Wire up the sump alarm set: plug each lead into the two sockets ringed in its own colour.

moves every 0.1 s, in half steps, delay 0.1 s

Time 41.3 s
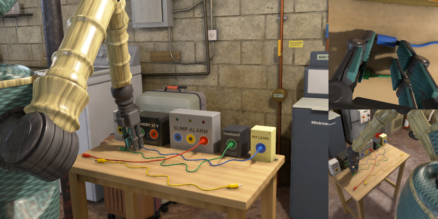C513 R465621630513598514572500431036e461475543

R506464500499490501500e526486475
R506468500497464503500e560496469
R506482500497438503495e598514468
R510494499496424504500
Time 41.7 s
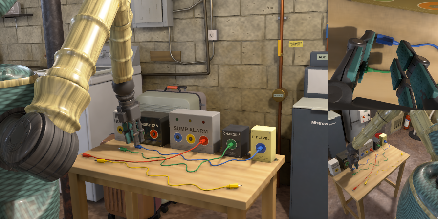C513 R466615630509598515584500445036e473474537

R510496499494422503500
R507498499496420501500
R507500499496420501500
R510500499494420500500e593560483
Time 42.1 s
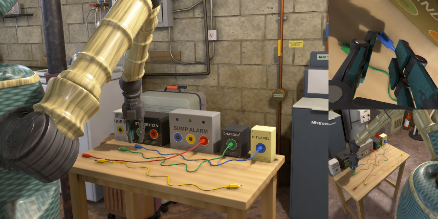C513 R468615630500599514600500501031e496484531

R510500499494420500500e582562486
R510500499496422499500e567558490
R510502499496428499500e552550493
R513506499496448499500e537538497
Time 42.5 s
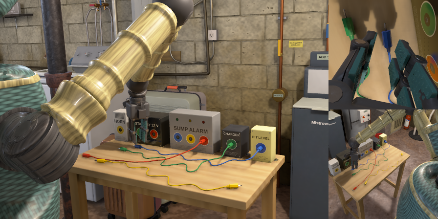C513 R470614630494599509583500556031e511496529

R513510499499468499500e524526499
R507506499
R501502499500496500500
hold
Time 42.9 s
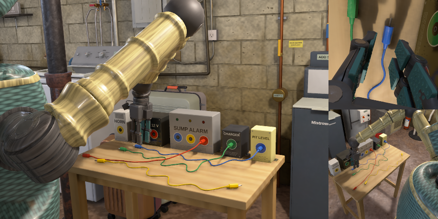C513 R472616629493600506569500572031e514499529

hold
R500510506500494500500
R497522508500486500500
R497528508500486500500
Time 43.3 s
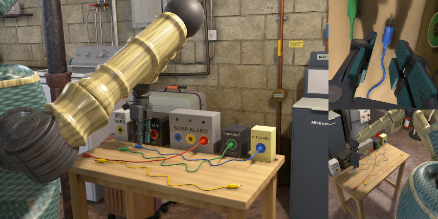C513 R472617630493600506566500575031e515502530

R497528506500492500500
R499522501
R499516499500500500469
hold
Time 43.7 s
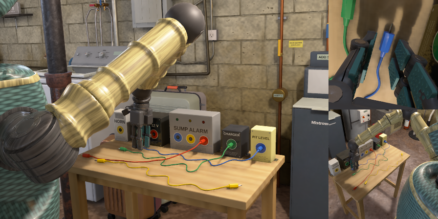C513 R472623631493600505562500578030e515504532

R499504499
hold
R500500500
R503480494500502500500
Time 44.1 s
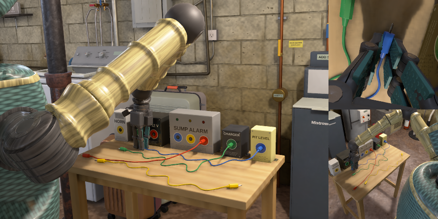C513 R472623631493600505563500578014e515504532

R507456487500508500500e504476473
R517442472500530500500e500454458
R527446459500556500500e490436450
R534460452500570500500e482428448
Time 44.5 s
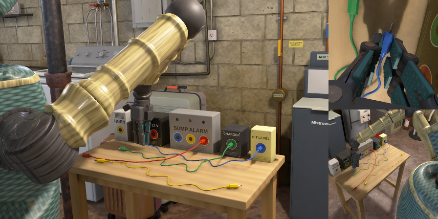C513 R475614627493600507574500567014e514495524

R537474449499574499500e475432455
R541486451499574499500e470440462
R544492454499574499500e468444467
R548496455499576499500
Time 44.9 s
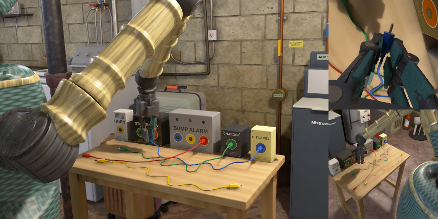C513 R483609616498600509598501519014e509481515

R553498459500574500500
R558504471500572500500
R562508483499566499500e475480503
R554512503499548499500
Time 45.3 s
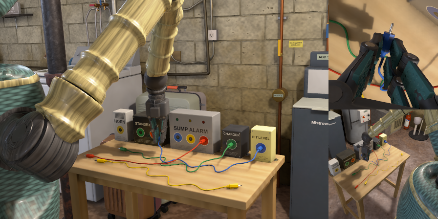C513 R495610608502600509593501464014e502474513

R538512519499528499500
R517508517500512500500
R504502507
hold
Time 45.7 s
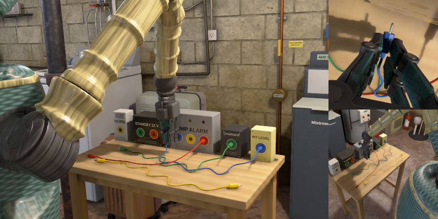C513 R502612611504600508585501448014e501476516

hold
hold
R501500501
R503500503
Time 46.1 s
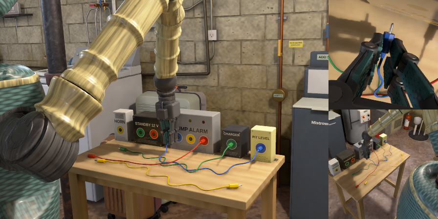C513 R502612611504600508585501448014e501476516

R504500507
R504500510
R504500510
R506498509
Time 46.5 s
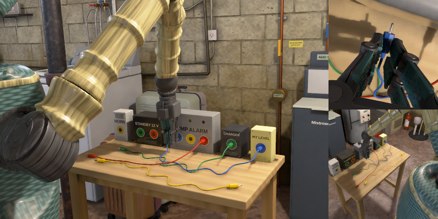C513 R503612612504600508585501448014e502477517

R506498509
R504500507
R504500507
R506500509
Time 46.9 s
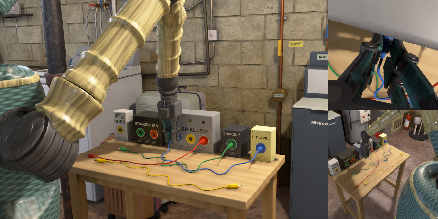C513 R504612614504600508585501448014e502478517

R506500509
R506500511
R507500513
R507500513
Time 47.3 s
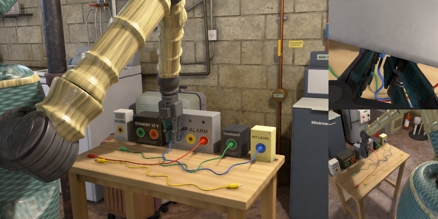C513 R505612615503600507585501448014e503479518

R508500514501500499500
R510500516
R511500517
R511500517
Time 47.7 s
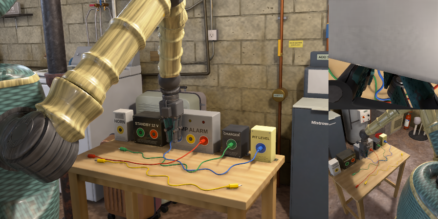C513 R505612617503600507585501448014e503480519

R513500521
R515500524
R517500526
R515500524
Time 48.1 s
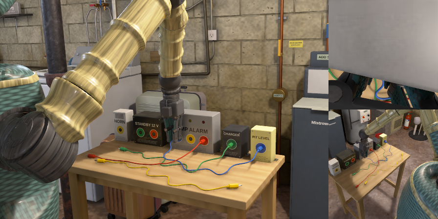C513 R506612617502600505586501448014e504481520

hold
hold
R507498510
R501498501e494490491
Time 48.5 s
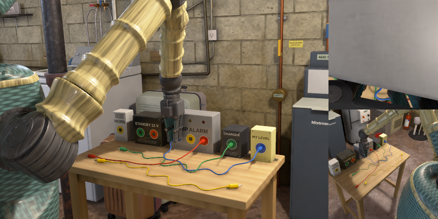C513 R506612617502600505586501448013e504481520

R500498500
hold
hold
hold
hold
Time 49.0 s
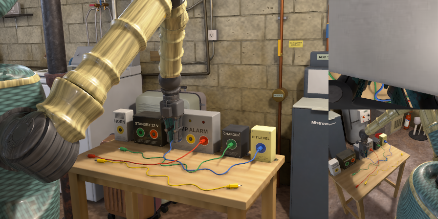C513 R506612617503600507586501448013e503480519

hold
R500500500500500500500
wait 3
R500500500500500500516
hold
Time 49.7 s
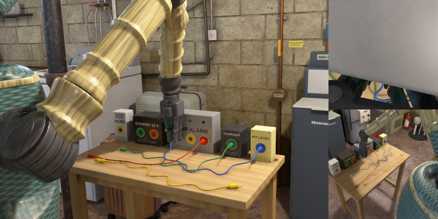C513 R506612617503600507586501448014e504480519

hold
hold
R496490499
R492466494501496499500
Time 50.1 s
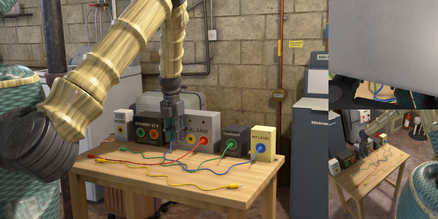C513 R506612617503600507586501448030e503480519

R477446494501484499500
R449442500500462500500
R425458507497442500500e511500483
R414484512496432501500
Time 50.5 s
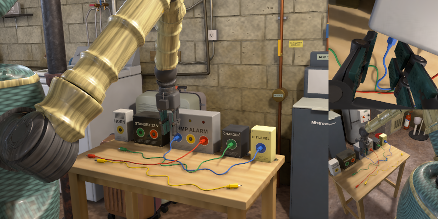C513 R498602617503600508594500466030e503476514

R412502517496428501500
R415512517496426501500
R415516517499424501500e520538531
R418522517499426501500e518542535
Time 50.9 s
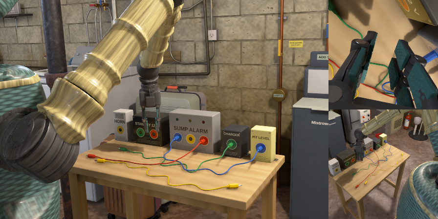C513 R480602620499600505598500520030e506482519

R421530517497428500500e510544544
R418540517497430500500
R428546515499440501500
R455550508500460500500
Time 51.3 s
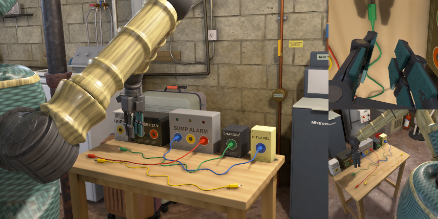C513 R462609624497600503574500567030e507491529

R480544503500480500500
R493524501500492500500
hold
hold
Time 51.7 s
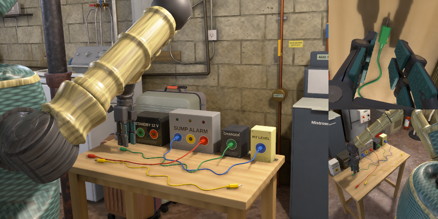C513 R458616625497600502564500577030e506495533

hold
R499510499500498500500
R496522499501496501500
R494528500501496501500e507520510
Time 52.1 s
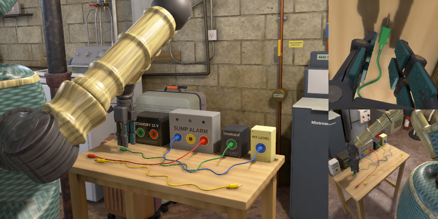C513 R458618624497600502563500577030e506496534

R497526500
R499522499
R499516499500500500470
hold
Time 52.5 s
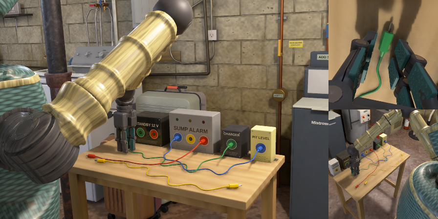C513 R457623624496600503562500578030e507498536

hold
hold
R500500500
R501478499500506500500
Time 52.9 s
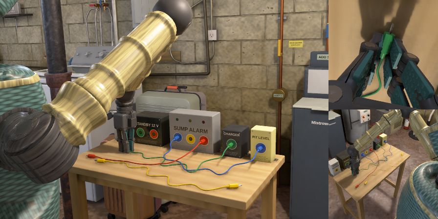C513 R457623624496600503562500578013e507498536

R503456497500516500500
R501448499499544499500e480458483
R501456501499570499500
R504464507500584500500
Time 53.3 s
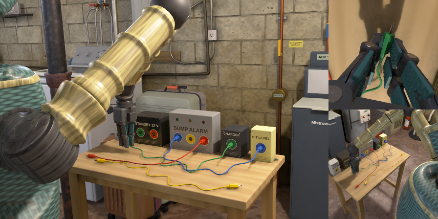C513 R458615624497600503579500562013e502490532

R506470509500586500500
R508480517500586500500e441460508
R511490526499586499500e441474517
R515502530499586499500
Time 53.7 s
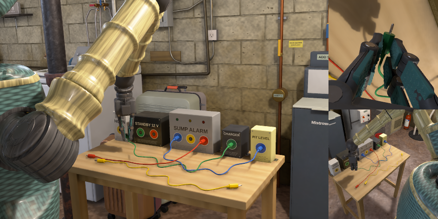C513 R459610627499600504600501503013e489481534

R515508530500582500500
R515510530501560499500
R515512527501538499500
R510508516500518500500
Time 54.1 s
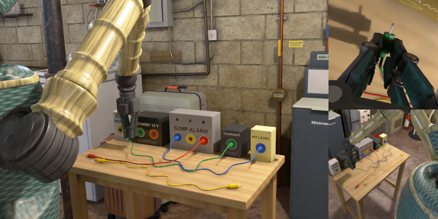C513 R462611633501600503588501452013e479480539

R504502504
hold
hold
R499500501
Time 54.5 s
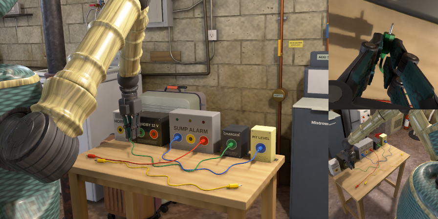C513 R464612634501600503585501448013e479480540

R501500504
R503500506
R504500507
R504500510
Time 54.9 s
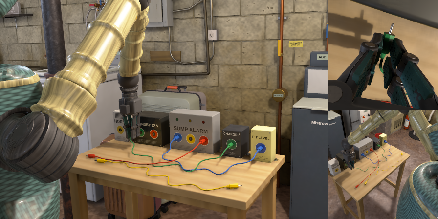C513 R464612635501600503586501448013e479481540

R504500510
R506500509
R506498509
R506498509
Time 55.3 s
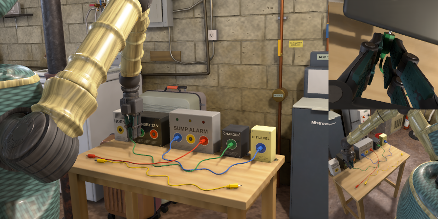C513 R465612637501600503586501448013e480482541

R506500509e508506503
R506500511e508508503
R506500511e504508504
R506502511e501506504
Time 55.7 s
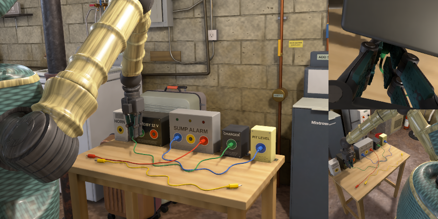C513 R466612639501600503586501448013e481484542

R507502513e503506506
R508502514e504506504
R510502516
R508502514
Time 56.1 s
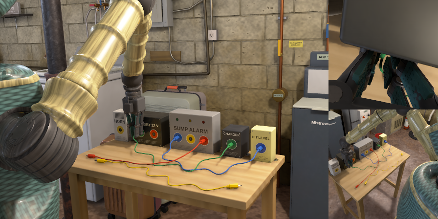C513 R467612640501600502585501448013e481485543

R510502518
R513502521
R500502503500500500500
R500502503504500499500
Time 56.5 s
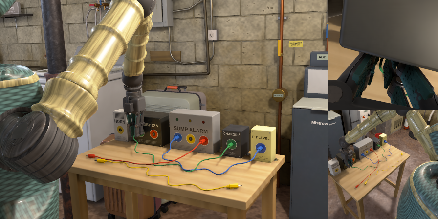C513 R467612641500600501586500448013e481485543

hold
hold
hold
hold
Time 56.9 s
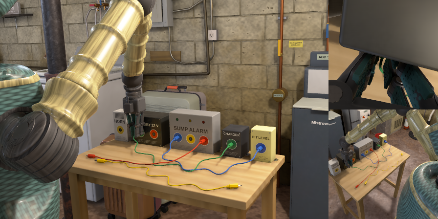C513 R467612641501600502585500448013e481485543

R500500500503500500500
R499500499
hold
hold
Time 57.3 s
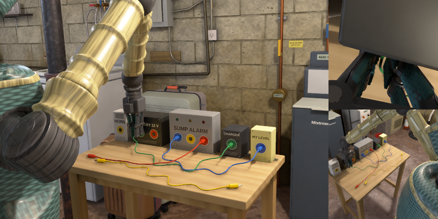C513 R467612641501600503585501448013e481484543

R499500499500500500517
hold
hold
hold
R497486497500498500500
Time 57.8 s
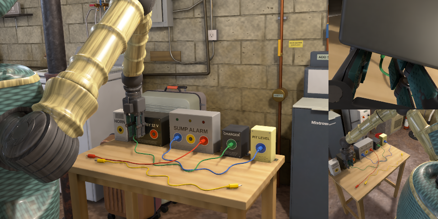C513 R467612640501600503585501448031e481484543

R493464493500496500500
R480450480500482500500
R463448466500458500500
R451460456500438500500e527478459
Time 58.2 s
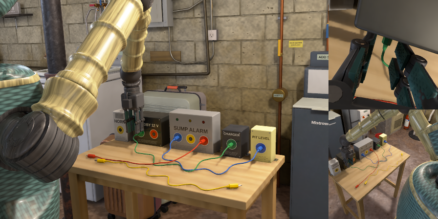C513 R464605637501600504590501457031e482479537

R444480452500430500500e534490466
R442498450500426500500e535502476
R444506455500426500500e535510485
R444510455499426501500
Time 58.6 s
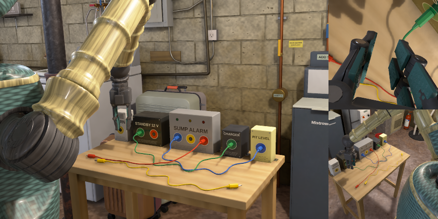C513 R452601627499600504600500509031e489478531

R445514456499426501500
R445518456499426501500
R444520455500426500500e530526504
R444528455500428500500e528532511
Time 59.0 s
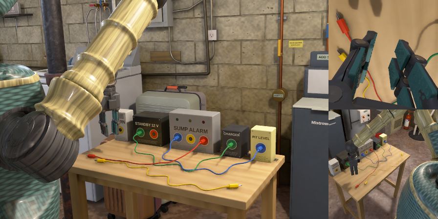C513 R440604617497600503580500560031e495481530

R445538456499430501500
R455544466499444501500
R475548480499464501500
R489536491499482501500
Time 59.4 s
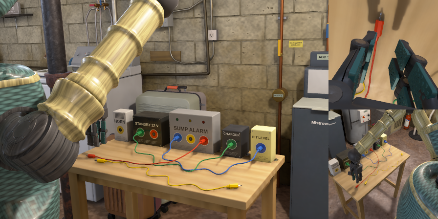C513 R429612609496600502544500590031e497488535

R497518497
hold
hold
hold
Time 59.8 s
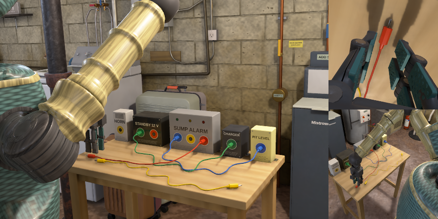C513 R429616608496600501540501592031e497489536

R499512499500504500500
R497522497501506499500
R496528499e496510513
R496526499500502500500e501514513
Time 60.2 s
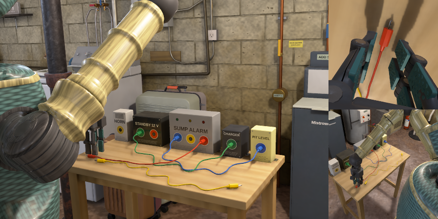C513 R428619608496600502542500591031e496490538

R499522499
R500516500500500500470
R500508500500500500500
hold
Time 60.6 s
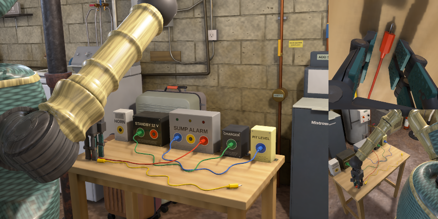C513 R428623608496600502543500590028e496492539

hold
hold
hold
R500498497
R504478499500502500500
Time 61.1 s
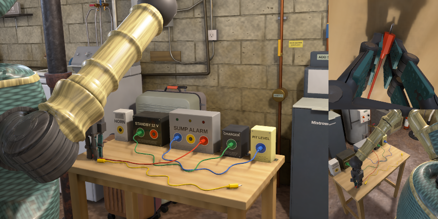C513 R428623608496600502543500590013e496492539

R510454501500510500500
R528436506500530500500
R547434510500552500500e503456452
R562448514500566500500e502462456
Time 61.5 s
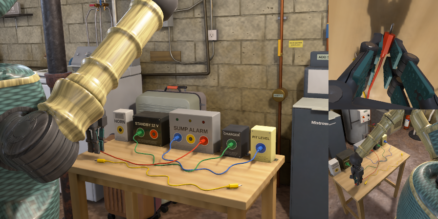C513 R432613609496600503556500583013e497484531

R571468517500570500500
R571482520499572499500
R571488520499574499500
R571494520500574497500e482478490
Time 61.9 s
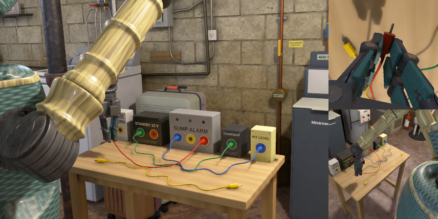C513 R447607613497600503591501542013e494477526

R571500520501574499500e482484496
R573504523500574500500
R573508526499572499500
R575514530500570497500
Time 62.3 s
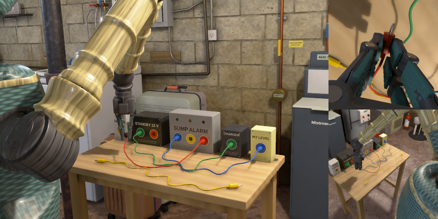C513 R463607617499600504599502488013e491475526

R569520533501562499500e484508524
R555522533500544500500e496518527
R538520530500526500500e497520525
R517512520e497512517
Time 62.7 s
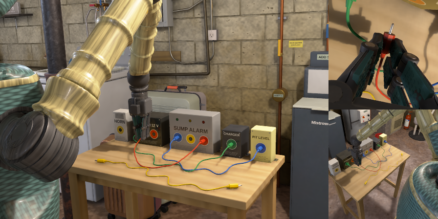C513 R477611624500600503587501450013e489478531

Re497504506
hold
hold
hold
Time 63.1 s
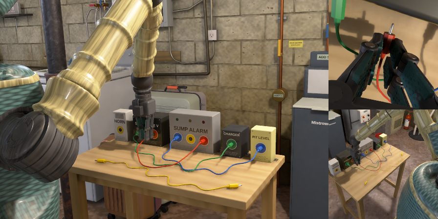C513 R478612626501600503585501448013e489479532

R501500501
R503500503
R504500507
R506500509
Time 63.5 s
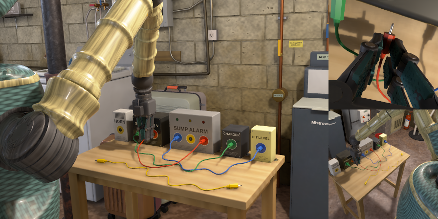C513 R478612626501600503586501448013e489479532

R506500509
R504500507
R503500508
R504500510
